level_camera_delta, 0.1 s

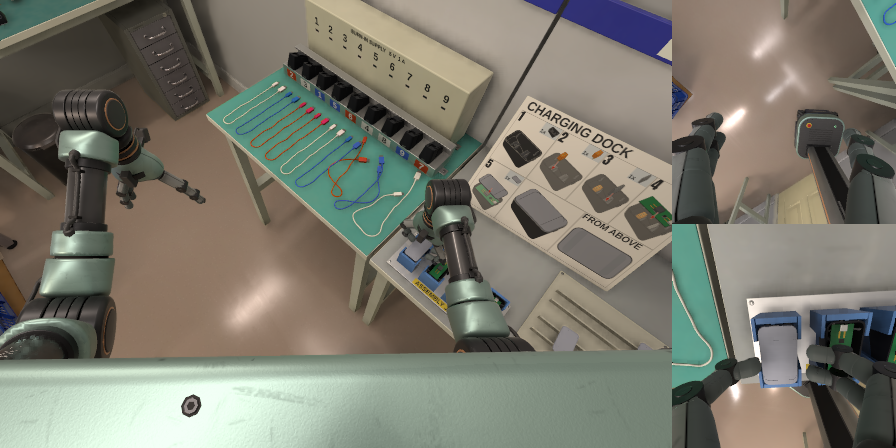R 219 774 348, 1 100 -1, 71 -2 -70, 43, tips 0 -31 130, 12 29 131, -12 29 131. L -366 596 381, 0 100 0, 100 0 1, 126, tips 0 75 145, 12 -74 147, -12 -74 147. Base. Camera 1645, 0 88 47, 100 0 0

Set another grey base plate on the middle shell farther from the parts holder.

R531492479500499500501t500500500i500500500m500500500 L500500500500500500500 B500500500
